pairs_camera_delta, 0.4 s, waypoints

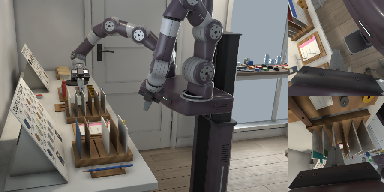R -326 -24 1626, 19 87 -45, 95 -6 29, 3. L 12 46 1322, -21 67 71, 88 44 -16, 0. Base. Camera 1426, 3 -96 -28

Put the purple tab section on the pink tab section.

R: position x=+0 y=-6 z=-1 grip=-3 | L: position x=+0 y=+0 z=+0 rotation rx=+0.0 ry=+0.0 rz=+0.1 grip=+1 | base forward=+0 left=+0 turn_left=+0.0
